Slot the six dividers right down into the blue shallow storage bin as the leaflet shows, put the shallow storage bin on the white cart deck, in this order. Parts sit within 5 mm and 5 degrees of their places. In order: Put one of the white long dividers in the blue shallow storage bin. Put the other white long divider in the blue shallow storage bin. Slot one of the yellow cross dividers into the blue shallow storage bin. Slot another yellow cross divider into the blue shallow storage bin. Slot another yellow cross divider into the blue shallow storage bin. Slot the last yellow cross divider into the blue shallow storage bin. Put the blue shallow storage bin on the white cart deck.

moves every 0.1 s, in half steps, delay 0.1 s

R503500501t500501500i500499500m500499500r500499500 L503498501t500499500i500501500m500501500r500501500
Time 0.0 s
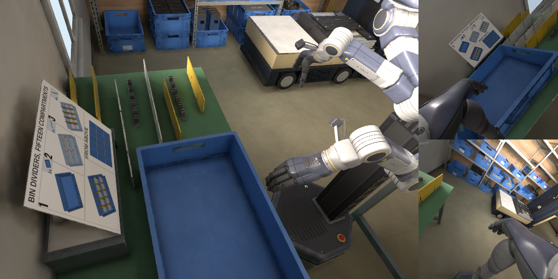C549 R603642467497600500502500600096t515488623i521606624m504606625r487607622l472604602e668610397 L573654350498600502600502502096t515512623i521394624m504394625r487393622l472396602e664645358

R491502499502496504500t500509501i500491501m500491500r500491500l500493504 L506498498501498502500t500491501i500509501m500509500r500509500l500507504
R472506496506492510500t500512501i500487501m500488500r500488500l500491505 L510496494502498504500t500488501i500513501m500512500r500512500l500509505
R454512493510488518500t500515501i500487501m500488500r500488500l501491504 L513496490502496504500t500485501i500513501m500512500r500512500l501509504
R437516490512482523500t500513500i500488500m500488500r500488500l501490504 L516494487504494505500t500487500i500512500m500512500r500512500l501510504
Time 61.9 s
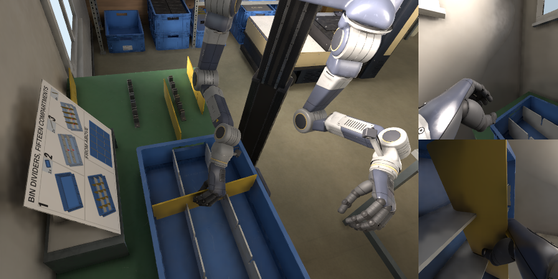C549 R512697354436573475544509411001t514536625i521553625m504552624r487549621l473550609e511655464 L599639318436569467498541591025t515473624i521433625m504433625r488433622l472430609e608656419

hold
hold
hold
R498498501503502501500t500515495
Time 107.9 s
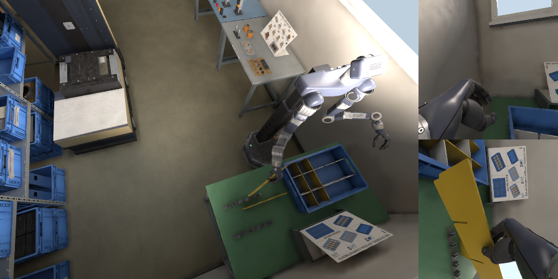C567 R638814309457581459575507434000t516540624i521556626m504554625r487551622l472551609e674810394 L849796371481569431432542560025t515473624i521433625m504433625r488433622l472430609e781813446

R605502521500478500500
R605502521499478498500
R603502522499478498500i500490496r501499499
R602500520500478500500
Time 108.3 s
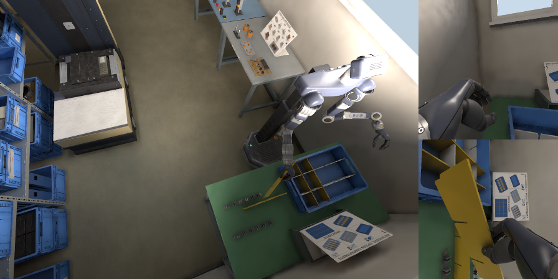C567 R662814313464580452585507447000t516540624i521556626m504554625r487550622l472551609e680813405 L849796371481569431432541560025t515473624i521433625m504433625r488433622l472430609e781813446

R602500520500478500500
R603500522500478500500
R603500522500478500500
R602502520499478498500
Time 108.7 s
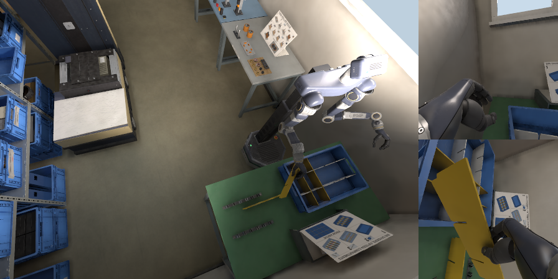C567 R685815318472580447592508462000t516540624i521556625m504554625r488551622l472551609e681813413 L849796371481569431432541560025t515473624i521433625m504433625r488433622l472430609e781813446

R602502520497476499500
R600500521498476501500
R600500521500478500500
R602500520499478498500
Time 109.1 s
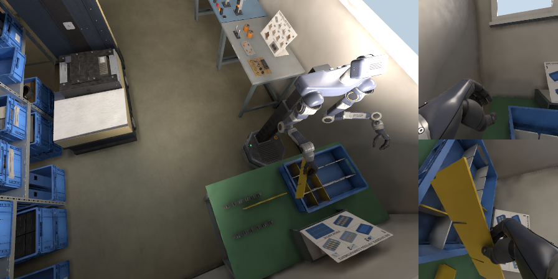C567 R708815322481579442597508479000t516540624i522556625m504554625r488551622l472551609e681813416 L849796371481569431432541560025t515473624i521433625m504433625r488433622l472430609e781813446

R602500520499478498500
R602500520498478501500
R602500520498478501500
R600500521499478498500
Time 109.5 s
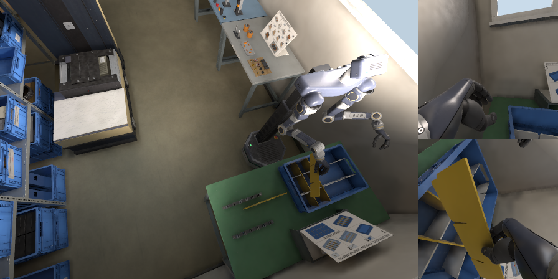C567 R732816326491579440600508495000t516540624i522556625m504554625r488551622l472551609e681813412 L849796371481569431432541560025t515473624i521433625m504433625r488433622l472430609e781813446

R600500521499478498500
R600500521500476500500
R602500520500476500500
R602500518499478498500
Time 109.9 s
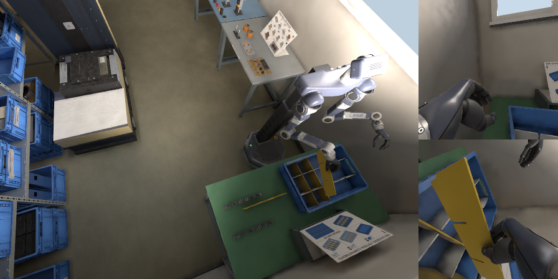C567 R755816330501579439599508513000t516540624i522556625m504554625r488551622l472551609e684812403 L849796371481569431432541560025t515473624i521433625m504433625r488433622l472430609e781813446

R600500519497478499500
R600500521497478499500
R600500521499478498500
R600498519499478498500
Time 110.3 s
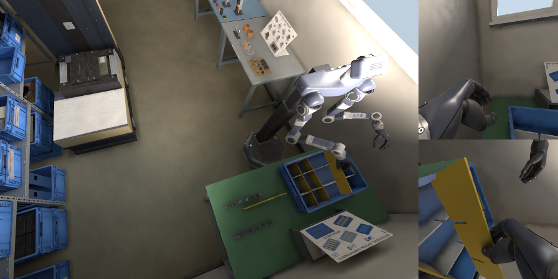C567 R779817334511578439595509529000t516540624i522556625m504554625r488551622l472551609e691809393 L849796371481569431432541560025t515473624i521433625m504433625r488433622l472430609e781813446

R600498519500478500500
R595500517500478500500
R583498515499480498500
R563498512499484498500 L496498501
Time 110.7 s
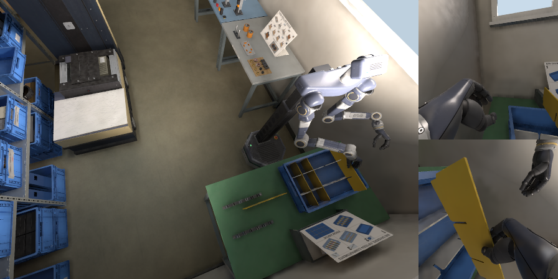C567 R801817338520579442589509544000t516540624i522556625m504554625r488551622l472551609e702803383 L849796371481569431432541560025t515473624i521433625m504433625r488433622l472430609e781813446

R542498509499490498500
R519498505
R503496501499498498500
hold
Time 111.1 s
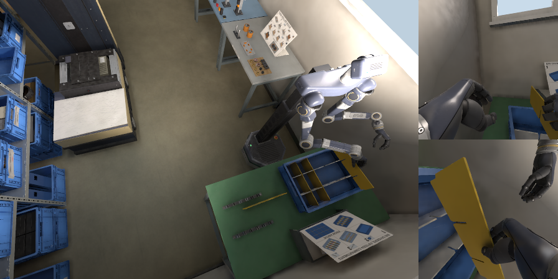C567 R810817339524578443587509549000t516540624i522556625m504554625r488551622l472551609e708798379 L849796371481569431432541560025t515473624i521433625m504433625r488433622l472430609e781813446

hold
hold
hold
R496500501
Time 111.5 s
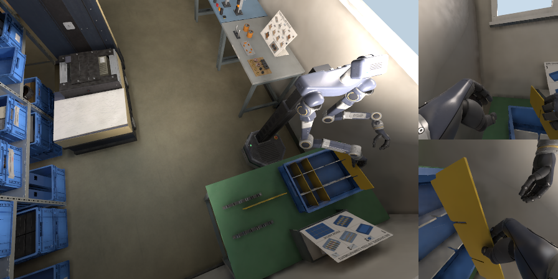C567 R809817339525578443586509549000t516540624i522556625m504554625r488551622l472551609e708798379 L849796371481569431432541560025t515473624i521433625m504433625r488433622l472430609e781813446

R494500502
hold
hold
hold
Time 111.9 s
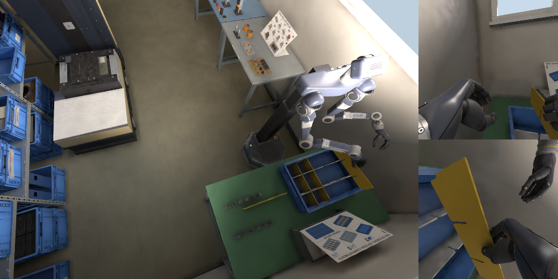C567 R809817339525578443586509549000t516540624i522556625m504554625r488551622l472551609e708799380 L849796371481569431432541560025t515473624i521433625m504433625r488433622l472430609e781813446

R497510503
R495524504501502497500
R494530507
R495528504499502498500
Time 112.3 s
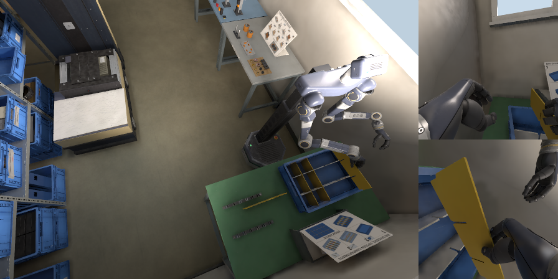C567 R809821340525578443587508549000t516540624i522556625m504554625r488551622l472551609e707800381 L849796371481569431432541560025t515473624i521433625m504433625r488433622l472430609e781813446

R497530503
R497532503
R497530503
R497530503
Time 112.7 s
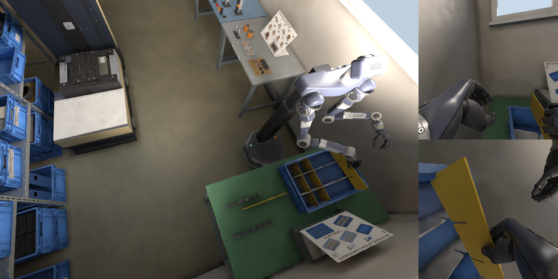C567 R809828340525578443587508548000t516540624i522556625m504554625r488551622l472551609e706801383 L849796371481569431432541560025t515473624i521433625m504433625r488433622l472430609e781813446

R496530506
R495528508
R495526508
R495526504
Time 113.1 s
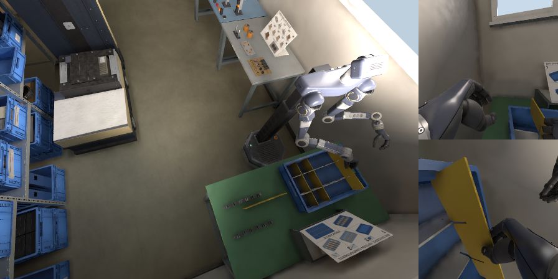C567 R808835341525578442587508548000t516540624i521556625m504554625r488551622l472551609e704803384 L849796371481569431432541560025t515473624i521433625m504433625r488433622l472430609e781813446

R498526501504500500500
R498524501508500503500
R499520498508500503500
R499518496507500502500t502514495m500499499
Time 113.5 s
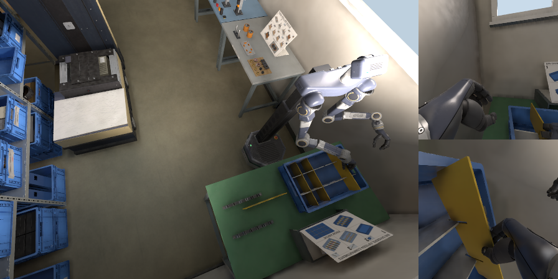C567 R809841340523580445587507548000t515539624i521556625m504554625r488550622l472551609e705803384 L849796371481569431432541560025t515473624i521433625m504433625r488433622l472430609e781813446

R499510498
R498502501502500499500
hold
hold
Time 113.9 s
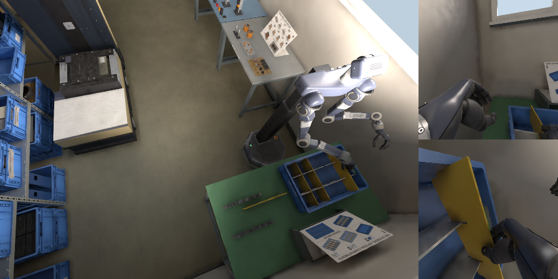C567 R809843340523582448587506549000t516539624i522556625m504554625r488551622l472551609e706802383 L849796371481569431432541560025t515473624i521433625m504433625r488433622l472430609e781813446

R496500501498500501500
R497504503496500500500
R498508505495500498500
R497508503
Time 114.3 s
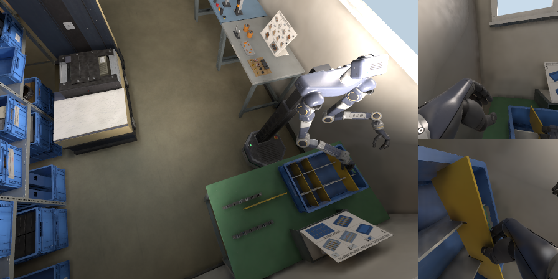C567 R809844340523581446587507548000t516539624i522556625m504554625r488551622l472551609e705802384 L849796371481569431432541560025t515473624i521433625m504433625r488433622l472430609e781813446

R496508501
R498510501
R498510501
R496508501
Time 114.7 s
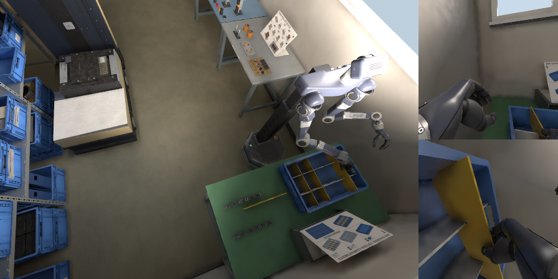C567 R809847340524580445587507548000t516539624i522556625m504554625r488551622l472551609e705802384 L849796371481569431432541560025t515473624i521433625m504433625r488433622l472430609e781813446

R497508503
R496508501
R496508501
R498508501
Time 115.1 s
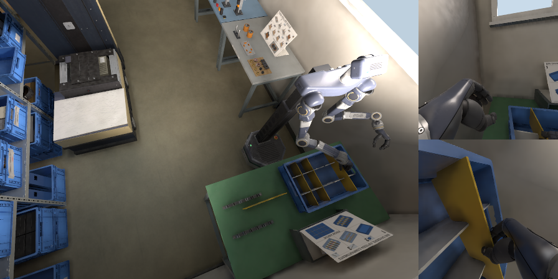C567 R809849340524580445587507548000t516539624i522556625m504554625r488550622l472551609e705803385 L849796371481569431432541560025t515473624i521433625m504433625r488433622l472430609e781813446

R499510503
R496508501
R496508501
R496508501
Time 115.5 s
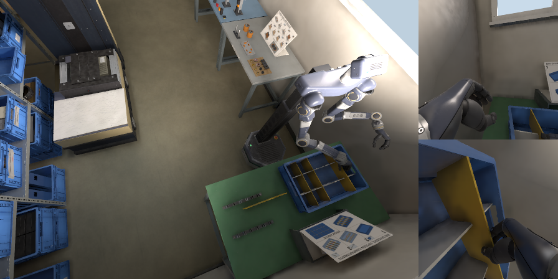C567 R809851340524580445587507548000t516540624i522556625m504554625r488550622l472551609e705803385 L849796371481569431432541560025t515473624i521433625m504433625r488433622l472430609e781813446

R498508501
R496508501
R496508501
R497510503
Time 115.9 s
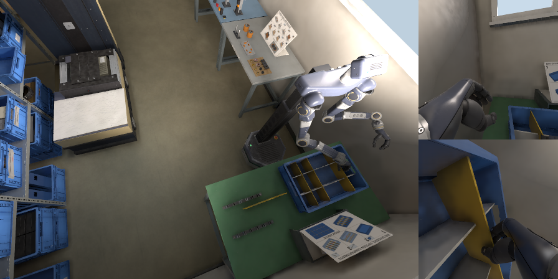C567 R809853340524580445587507548000t516540624i522556625m504554625r488550622l472551609e705803385 L849796371481569431432541560025t515473624i521433625m504433625r488433622l472430609e781813446

R499508503
R498508501
R498508501
R499508503
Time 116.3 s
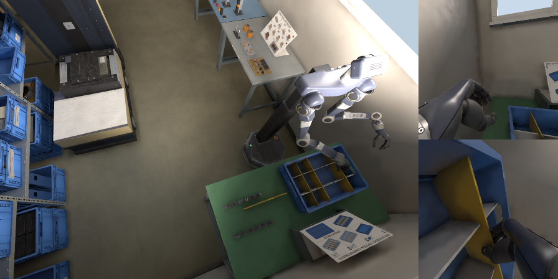C567 R809856340524580445587507548000t516540624i522556625m504554625r488550622l472551609e706802385 L849796371481569431432541560025t515473624i521433625m504433625r488433622l472430609e781813446

R497508503t500514495i499490496m500499500r500497499
R496508501
R496508501
R498508501
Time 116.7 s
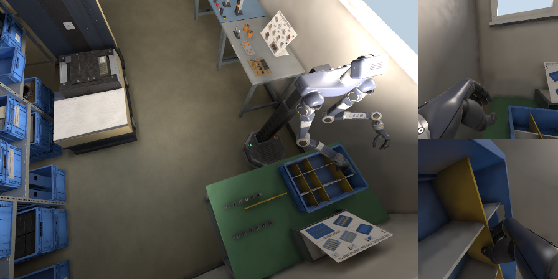C567 R809858340524580445587507548000t516540624i522556625m504554625r487550622l472551609e706802385 L849796371481569431432541560025t515473624i521433625m504433625r488433622l472430609e781813446

R498506501
hold
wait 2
Rt500507498i499495498r501498499
Rt501500500i500500501m500499500r500499500
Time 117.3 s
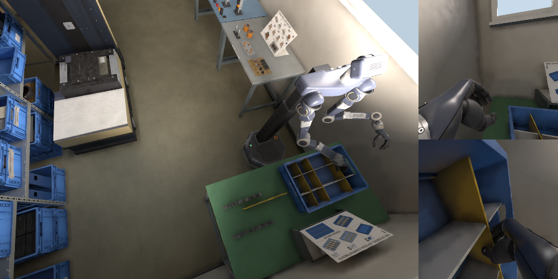C567 R809859340524580445587507548001t516539625i521556625m504554625r487550622l472551609e706802385 L849796371481569431432541560025t515473624i521433625m504433625r488433622l472430609e781813446

R496500501t500499500i500502500m500502500r500502500l500502500
Rt500498500i500503500m500503500r500503500l500503500
Rt500497499i500504499m500505500r500504500l500505500
Rt500492500i500507500m500508500r500507499l499510500
Ri500505500r500512500l500510500
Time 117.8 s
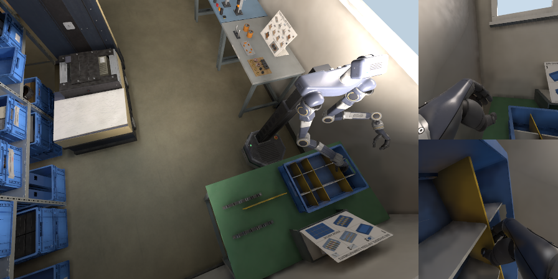C567 R809860340524580445587507548008t516536624i521560625m504558625r487554622l472556609e706802385 L849796371481569431432541560025t515473624i521433625m504433625r488433622l472430609e781813446

Rr500509500l501508500
Rt499499500l501505500
hold
hold
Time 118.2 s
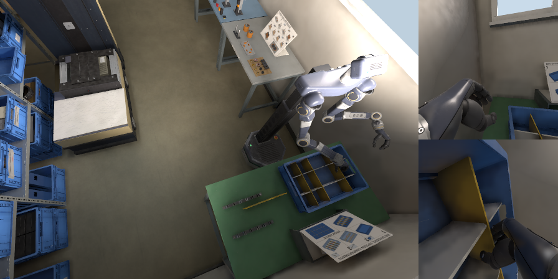C567 R809859340524580445587507548019t515530625i521564625m504563625r487564621l473566609e706802385 L849796371481569431432541560025t515473624i521433625m504433625r488433622l472430609e781813446

hold
hold
R498496501
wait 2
R496486501
R496468501
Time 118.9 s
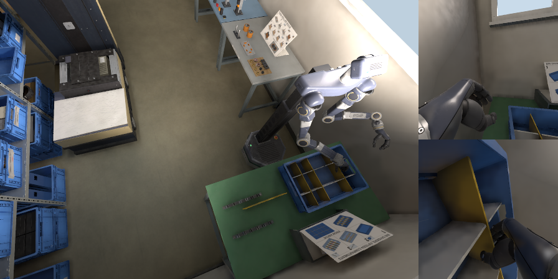C567 R809859340524580445587507548019t515530625i521564625m504563625r487564621l473567609e706802385 L849796371481569431432541560025t515473624i521433625m504433625r488433622l472430609e781813446

R496450501
R499434503
R499426503
R498428501
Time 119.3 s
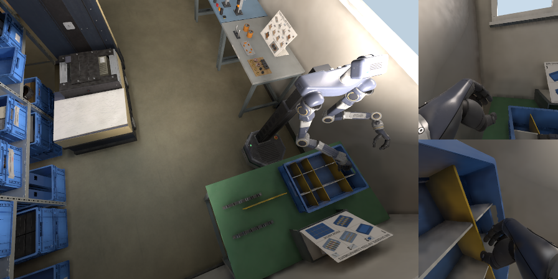C567 R809849340524580445587507548019t515530625i521564625m504563625r487564621l473567609e705803385 L849796371481569431432541560025t515473624i521433625m504433625r488433622l472430609e781813446

R497440499
R498454501
R498470501
R498486501
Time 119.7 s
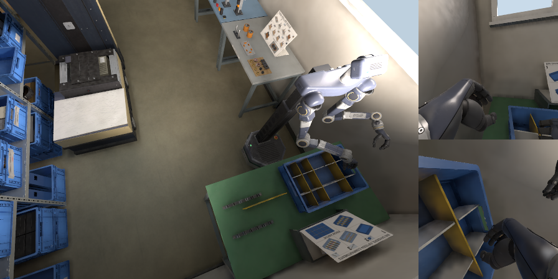C567 R809836340524580445587507548019t515530625i521564625m504563625r487564621l473567609e705802383 L849796371481569431432541560025t515473624i521433625m504433625r488433622l472430609e781813446

hold
hold
R476500494498506501500t500497500i500503500m500503500r500503500l500503500
R451500485498512501500
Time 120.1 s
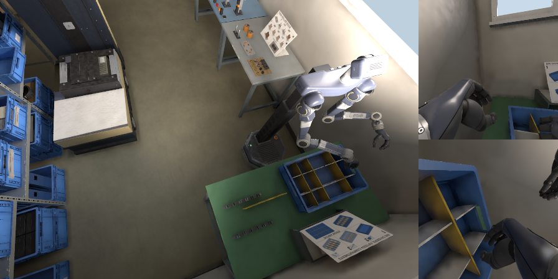C567 R809834340524580445587507548019t515530625i521564625m504563625r487564621l473567609e705801383 L849796371481569431432541560025t515473624i521433625m504433625r488433622l472430609e781813446

R429500476498518501500
R413498470498522501500m500501500
R403498465498526501500
R400500464497526503500
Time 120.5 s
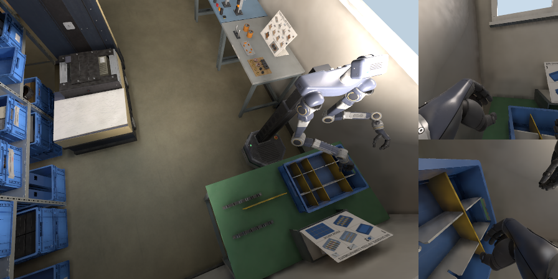C567 R795834335516580442593508537024t515527625i521567625m504566625r487567621l473569609e697806388 L849796371481569431432541560025t515473624i521433625m504433625r488433622l472430609e781813446

R403502465497526503500
R402502463497526503500
R400500464497526503500
R400500464496526501500
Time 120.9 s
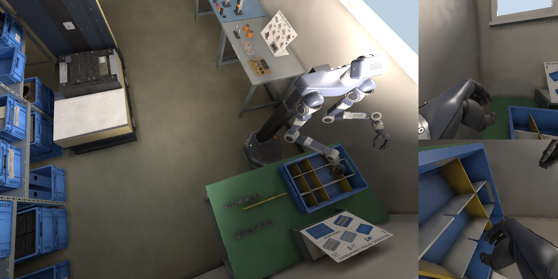C567 R773835326503579438598510518024t515527625i521567625m504567625r487567621l473569609e688811397 L849796371481569431432541560025t515473624i521433625m504433625r488433622l472430609e781813446

R400500464496526501500
R402500463499528503500
R402500463499528503500
R402500463496526501500
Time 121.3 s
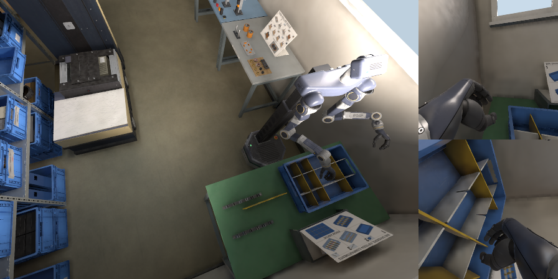C567 R750835318490578438599511497024t515527625i521567625m504567625r487567621l473569609e683812404 L849796371481569431432541560025t515473624i521433625m504433625r488433622l472430609e781813446

R402500463496526501500
R402500463497526503500
R402500463497526503500
R402500463496526501500
